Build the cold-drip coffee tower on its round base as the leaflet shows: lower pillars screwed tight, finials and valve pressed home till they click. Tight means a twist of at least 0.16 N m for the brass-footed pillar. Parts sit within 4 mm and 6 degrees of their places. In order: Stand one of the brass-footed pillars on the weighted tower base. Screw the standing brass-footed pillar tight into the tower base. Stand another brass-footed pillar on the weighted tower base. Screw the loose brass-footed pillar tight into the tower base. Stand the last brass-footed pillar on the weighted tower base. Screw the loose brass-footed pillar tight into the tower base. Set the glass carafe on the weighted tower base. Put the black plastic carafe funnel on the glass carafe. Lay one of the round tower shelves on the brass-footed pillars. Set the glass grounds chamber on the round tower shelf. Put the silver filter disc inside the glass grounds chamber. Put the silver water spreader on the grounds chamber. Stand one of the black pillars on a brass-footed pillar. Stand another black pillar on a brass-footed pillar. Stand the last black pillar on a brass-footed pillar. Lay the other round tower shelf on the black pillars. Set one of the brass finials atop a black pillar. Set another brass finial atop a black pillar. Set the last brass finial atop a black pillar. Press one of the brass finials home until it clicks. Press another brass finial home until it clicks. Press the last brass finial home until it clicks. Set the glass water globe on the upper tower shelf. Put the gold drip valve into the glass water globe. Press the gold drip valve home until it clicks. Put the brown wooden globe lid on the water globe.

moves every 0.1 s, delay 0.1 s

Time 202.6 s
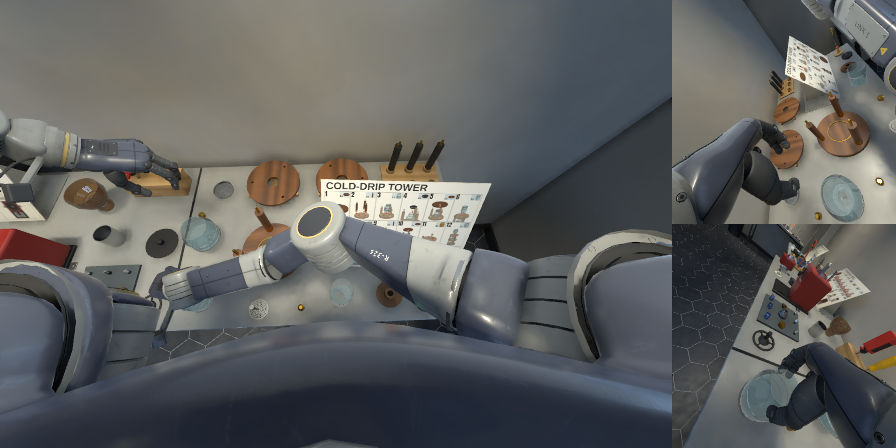C566 R399670273495600502402495521048t515513624i523575625m507575625r490540564l479540557e499592284 L405614323505600502408505462044t515483624i524424625m506424625r490459566l479461560e375555239 E497566

Rt501518498i499490499m499489498r500500497l501500498
Rl501501498
Rr500500497l501500498
Rt501519497m500490497r500501497l500500498
hold
Rt500519497r500501497l500500498
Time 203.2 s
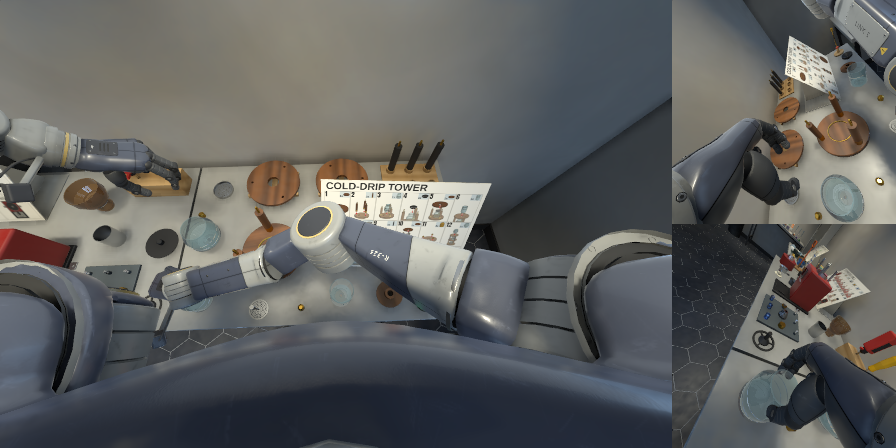C566 R399670273495600502402495521047t515512625i523574626m506575626r490540559l479540554e499592284 L405614323505600502408505462044t515483624i524424625m506424625r490459566l479461560e375555239 E497566

hold
hold
R501490499r500501499l500501499e499493505
R501479499
R501466499
R501456499i500492498r500501499l500501499
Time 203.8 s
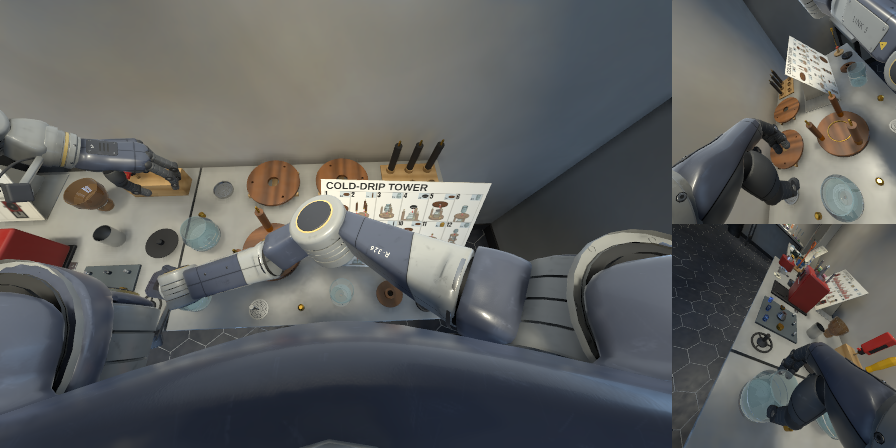C566 R399666273495600502402495521047t515512625i523574626m506574626r490541557l478541552e499590287 L405614323505600502408505462044t515483624i524424625m506424625r490459566l479461560e375555239 E497566

R501447499e502478518
R502443499e500475517
R503448499e500478513
R505455501e501481511
R513462508499503500500e508484516
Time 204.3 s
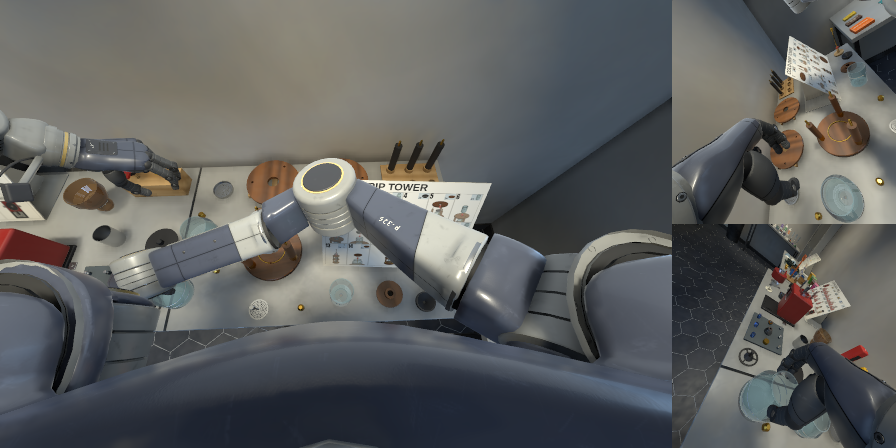C566 R399637273495600502402494521046t515513624i524573625m506574626r490542556l478542551e501577298 L405614322505600502408505462044t515483624i524424625m506424625r490459566l479461560e375555239 E497566

R524467517499507500500e516487522
R537473526500511500500e526491527
R545478532500513500500e533494529
R549485534500514499500e537497527
R550490535500514499500e539500523
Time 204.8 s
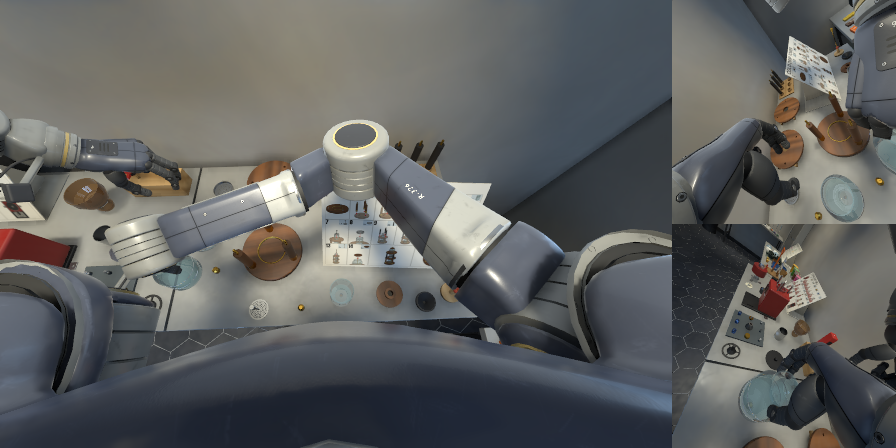C566 R416622286494600502408494538046t515513624i524573625m506574626r490542556l478542551e517573312 L405614322505600502408505462044t515483624i524424625m506424625r490459566l479461560e375555239 E497566

R550494535500514499500e541501520
R550499535500515499500t502519497r499501500e543503517
R547503533500514500500e541506512
R542506529500512500500e537506508
R533510522500509499500e528506504
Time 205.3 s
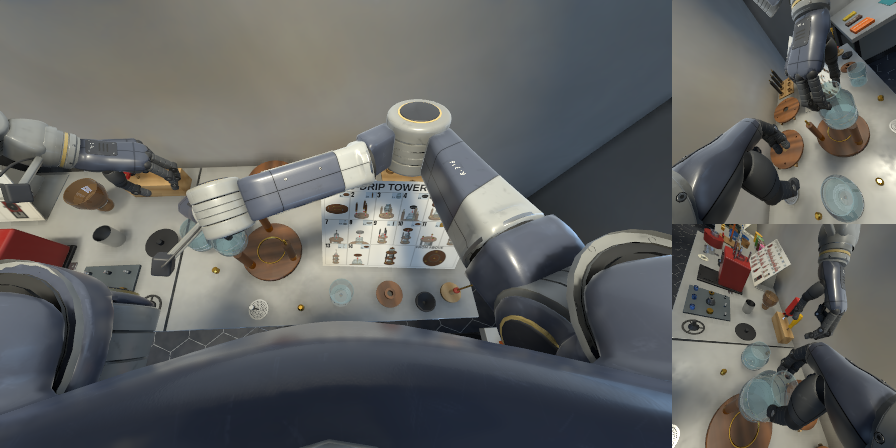C566 R442621305495600503421494560046t515513624i524573625m506574626r490543556l478542551e539575320 L405614322505600502408505462044t515483624i524424625m506424625r490459566l479461560e374555238 E497566

R522514515500507499500e519507501
R511523506e510511498
R504531501e505517495
R501543499e502521493
R501552500e502524491
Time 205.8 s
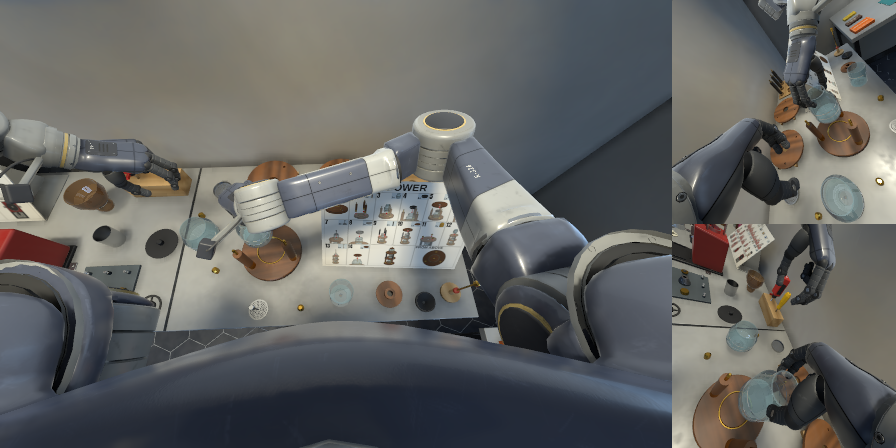C566 R449634310496600503426495567046t516513624i524573625m506574626r490543556l478542551e545583319 L404614322505600502408505462044t515483624i524424625m506424625r490459566l479461560e374555238 E497566

R502552499e501524489
R502546499e500521489
R501535498e499516491
R501525498e499511494
R501512499
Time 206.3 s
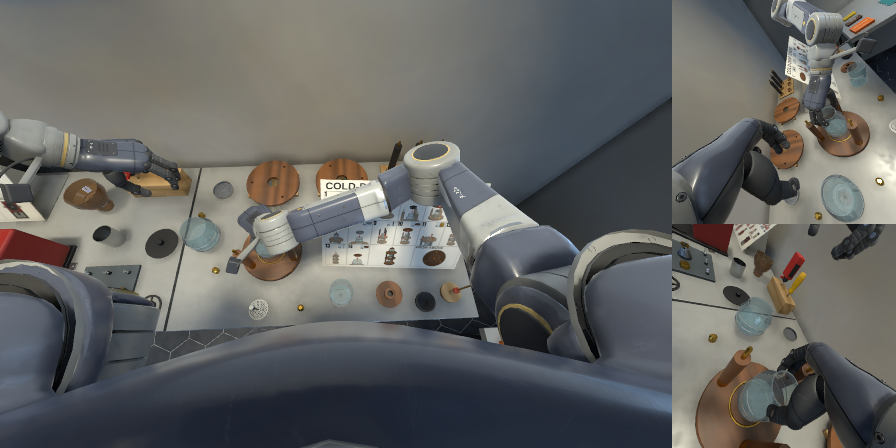C566 R449658310496600503426495567046t516513624i524573625m506574626r490543556l478542551e545593314 L404614322505600502408505462044t515483624i524424625m506424625r490459566l479461560e374555238 E497566

R501503499
hold
hold
hold
hold
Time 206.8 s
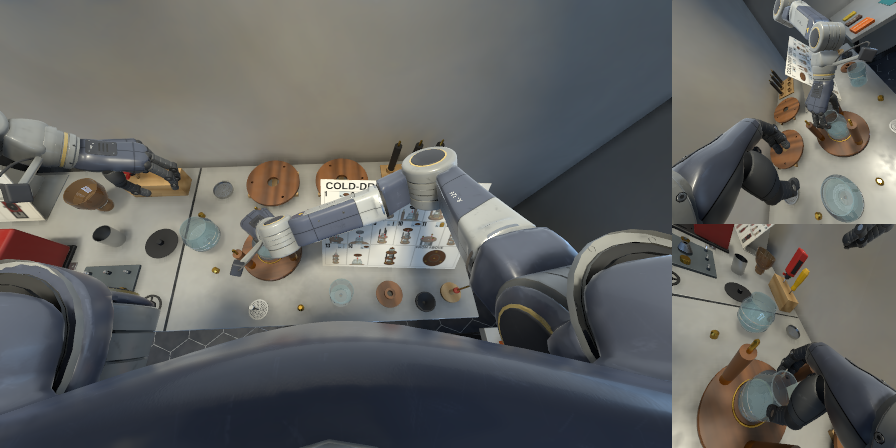C566 R449660310496600503426495567046t516513624i524573625m506574626r490543556l478542551e545593314 L404614322505600502408505462044t515483624i524424625m506424625r490459566l479461560e374555238 E497566

R501498500
hold
hold
hold
R501500498500500499500
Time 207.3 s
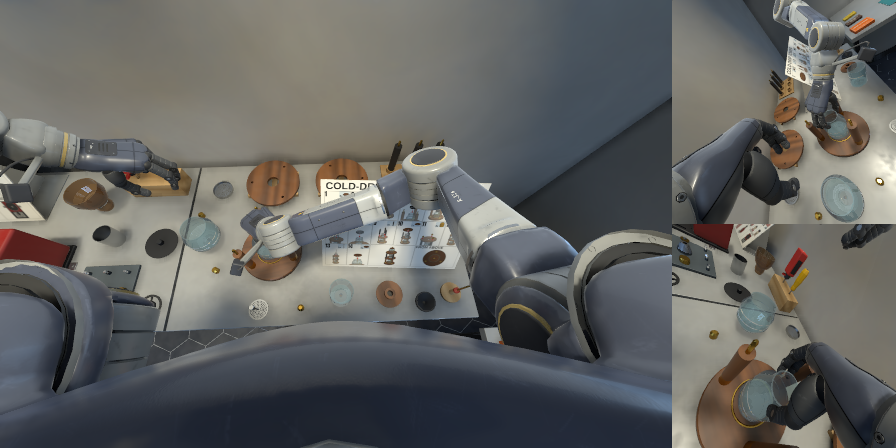C566 R449660311496600503426495567046t516513624i524573625m506574626r490543556l478542551e546593314 L404614322505600502408505462044t515483624i524424625m506424625r490459566l479461560e374555238 E497566

R500502497
R500504498499500499500
R501505498
R501505499
R501505499
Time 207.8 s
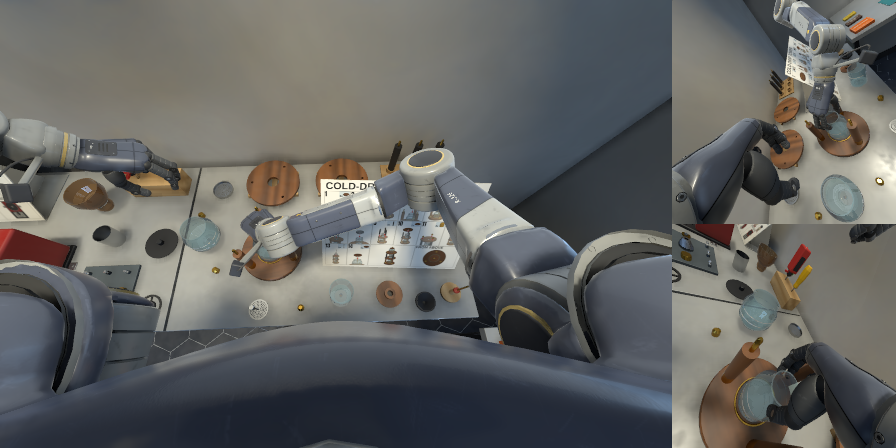C566 R449663310498600502426497567046t516513624i524573625m506574626r490543556l478542551e545594313 L404614322505600502408505462044t515483624i524424625m506424625r490459566l479461560e374555238 E497566

R502504499
hold
R501501499
hold
hold
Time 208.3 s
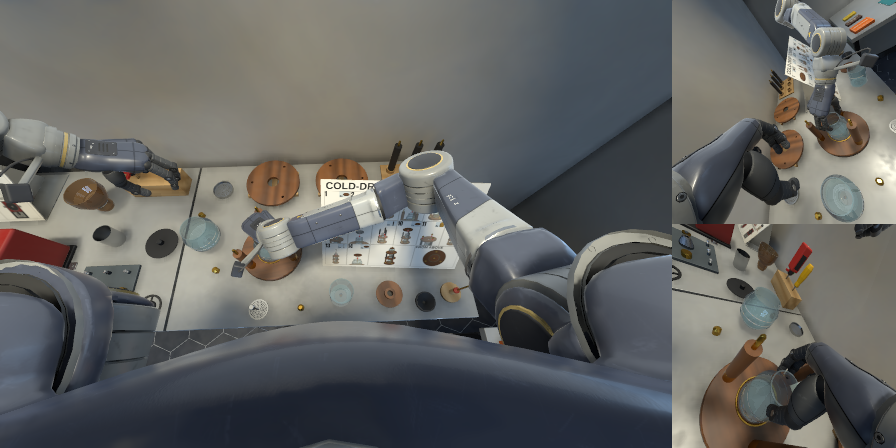C566 R449664310498600502426497567046t516513624i524573625m506574625r490543556l478542551e544595313 L404614322505600502408505462044t515483624i524424625m506424625r490459566l479461560e374555239 E497566

Rt500518497i498492499
Rt500514498i499494499m500493498
Rt500505500i500498500m500497500
Rt500499500i501501500m500501500
Rt500498500i500502500m500502500
Rt500497500i500504500m500503500
Rt500496500i500504500m500504500
Rt500491500i500512500m500512500r500498503l501498502
R501499499t499495500m500510500r501497504l501497503
Rt499498500i499508500r500498506l500499504
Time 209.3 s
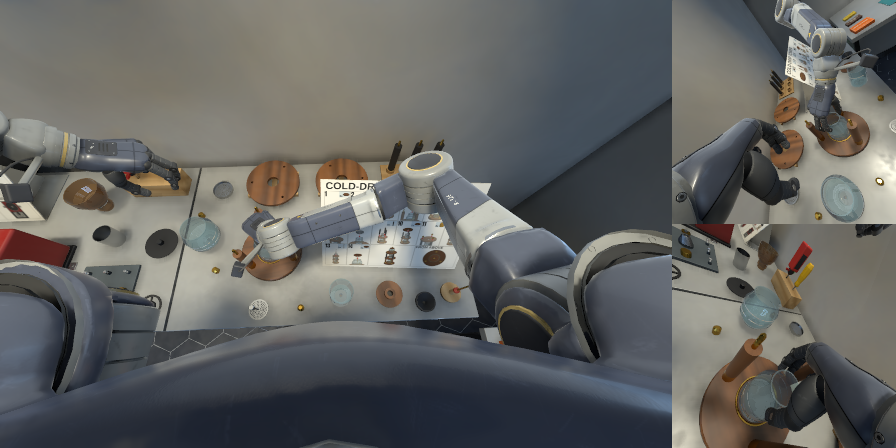C566 R449664310498600502426497567063t516505624i525583625m506584626r490542557l478541552e544595313 L404614322505600502408505462044t515483624i524424625m506424625r490459566l479461560e374555238 E497566

Rl500499503
Rr500500503l500500502
Rt500501500r500500502l501500502
Rr500500502l501500502
Rr500500502
Rr500500502l500500502
R501498499r500500502l500500502 Lt500504500i500495500m500495500
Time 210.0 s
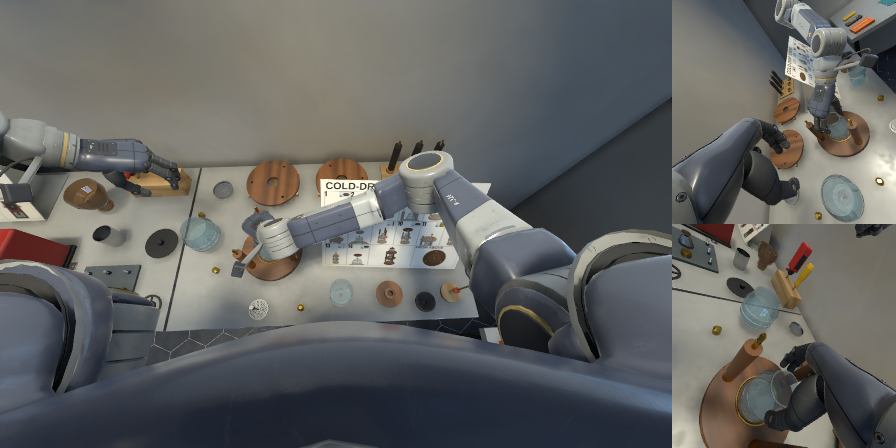C566 R449664310498600502426497567068t515505624i524588625m506588626r490540565l479539558e544595313 L404614322505600502408505462044t515483624i524424625m506424625r490459566l479461560e374555238 E497566

R501490499 Lt500513500i500487500m500486500
R502479499e500490506 L503500498t500516500i500483500m500483500
R504466500e503483510 L509502496500502500500
R508455501e507480512 L518505494500504500500i500494500
R519450502e517477513 L530509490500506500500
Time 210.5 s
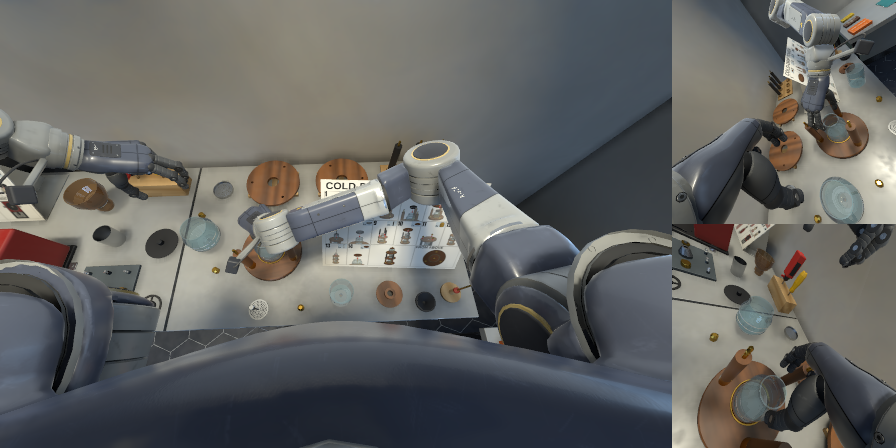C566 R450653310498600503426496567068t515505624i524588625m506588626r490540566l478539559e546591315 L407615322505600502407505463076t514498624i524407625m506407625r490459566l479461560e374556238 E497566

R531450504500501500500e528477512 L540512486500507500500
R542454506e539478509 L549515484500509500500
R549460506e547480504 L554517482500510500500
R554467507500501500500e554481498 L556518481500511500500
R557472508e559482491 L556519481500511500500
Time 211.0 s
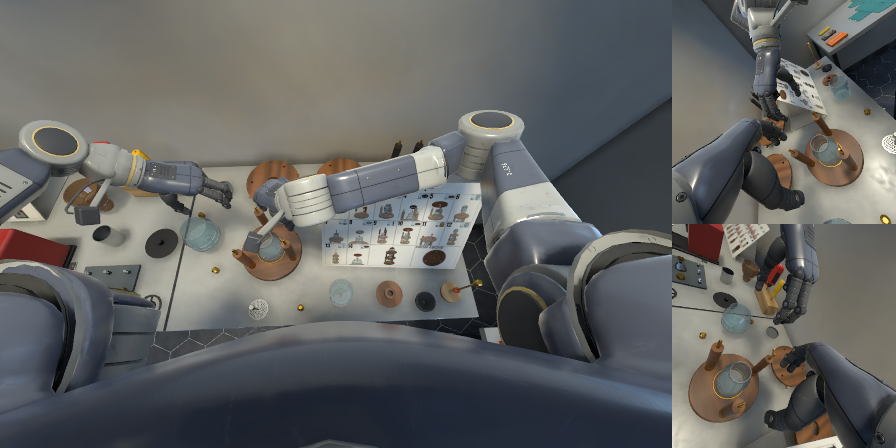C566 R473627314497600503427495568068t515505624i524588625m506588626r490540566l479539559e569577320 L434624313505600501402505481078t515499624i524407625m506406625r490459566l479461560e374559242 E497566

R559476508500501499500e563482484 L556519481500511500500
R560479508500501499500e565482475 L556519481501511500500
R560482509500501500500e566480465 L556519481501511499500
R561485509500501500500e565477455 L556518481500511499500
R562487508 L556518481500511500500
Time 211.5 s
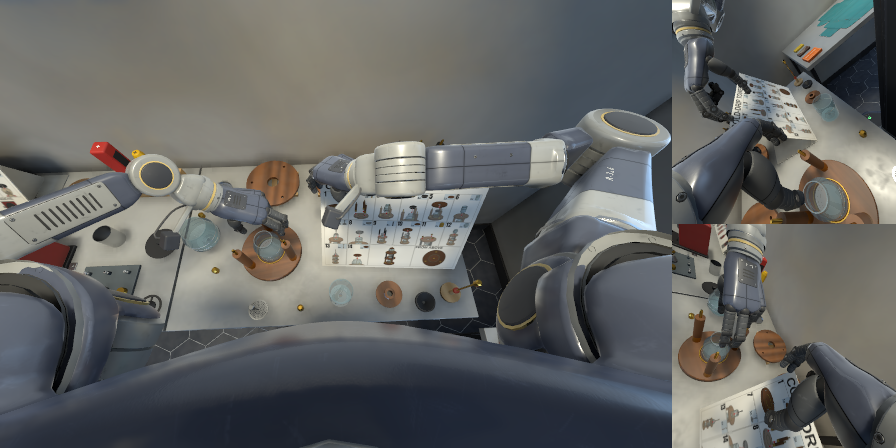C566 R505616319497600504428495569068t515505624i524588625m506588626r490540566l479539559e605567304 L464635303505600500400505502078t515499624i524407625m506406625r490459566l479461560e376565262 E497566

R562489508499501500500 L556519481500511500500
R562490509499502500500 L556519481500511500500
R562491509500502500500e534478428 L555519482501511499500e536518554
R562493509e524481430 L554520481501511499500
R562495509500501500500e514490436 L554520481500510500500
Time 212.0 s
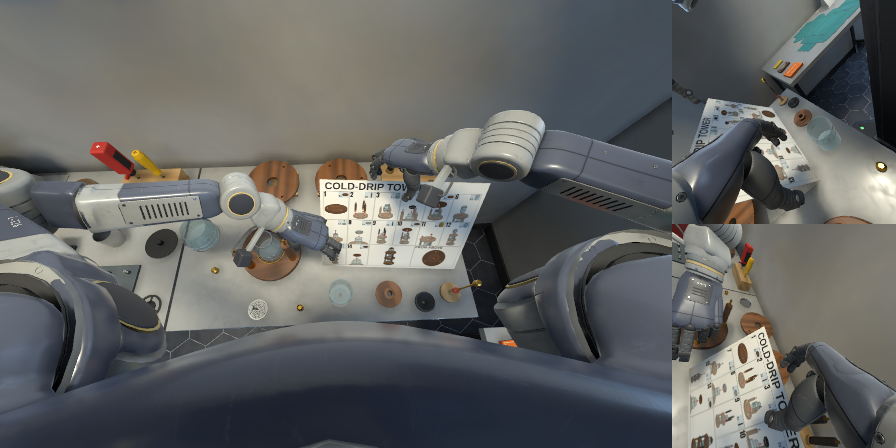C566 R538611324497600504430495571068t515505624i524588625m506588626r490540566l479539559e627556266 L494646294505600499403505523078t515499624i524407625m506406625r490459566l479461560e394574292 E497566

R562497509500501500500e507500443 L555520481500510500500
R562498509500501500500e502506453 L555520482501511499500
R561500509 L554520482501511499500
R559501509500501500500 L553520482500511499500
R554503508e497514483 L553520482500511499500
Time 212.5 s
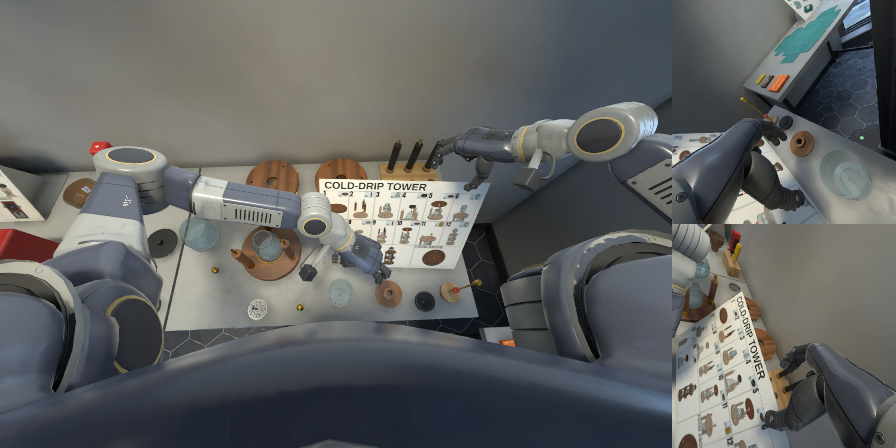C566 R572610330496600504432494573068t515505624i524588625m506588626r490540566l479539559e627560241 L524657284504600497410505542078t515499624i524407625m506406625r490459566l479461560e425587308 E497566

R547506506e498509490 L554521482501510499500
R534508504 L554522483501510499500
R521508502 L553522483500511499500e562515492
R509504500 L551522484500510499500e561512486
R501501499 L548522485501509499500e557512480
